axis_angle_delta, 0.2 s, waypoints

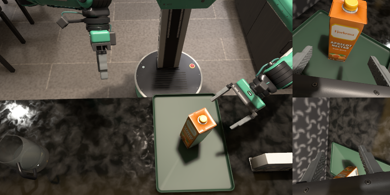R 587 -324 355, 61 -1 -79, -76 -29 -58, 65. L 663 80 194, 33 -72 -61, -90 -43 1, 108. Camera 943 -196 867, -46 0 -89, 2 100 -1

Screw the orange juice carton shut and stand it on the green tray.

right position: 0.0 0.0 0.0; rotation: 0.95 -0.30 -0.03 0.1
left position: -0.3 0.7 0.7; rotation: 0.88 0.46 -0.12 4.1
